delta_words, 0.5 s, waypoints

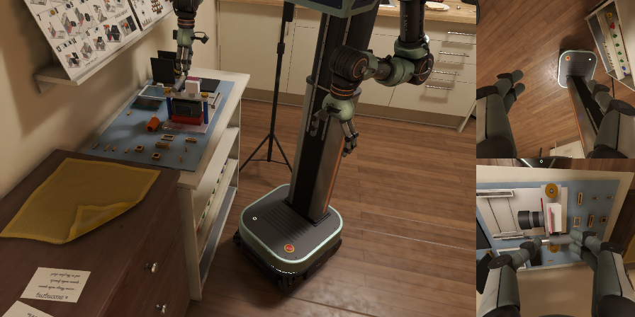R -182 540 1181, -7 99 -11, -17 -12 -98, 42, tips 0 -30 146, 12 30 147, -12 29 147. L 278 567 781, 0 100 0, -65 0 76, 100, tips 0 60 146, 12 -58 147, -12 -58 147. Base. Camera 789, 2 63 77, 100 -2 0

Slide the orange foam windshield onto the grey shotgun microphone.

R right 0 open 1t500500500i500499500m500500500 L right 0 open 1t500499500i500500500m500500500 B501501454
